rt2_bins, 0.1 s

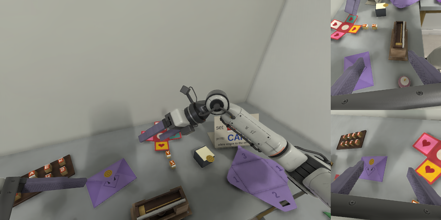R 500 -116 906, 36 66 -67, 32 -75 -57, 102. L 344 100 923, 14 -76 -63, -98 -19 2, 103. Base. Camera 152 -31 1283, 76 -29 -58, -36 -93 0

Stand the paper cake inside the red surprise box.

0 134 131 122 118 133 121 56 125 130 124 132 128 122 50 128 128 128
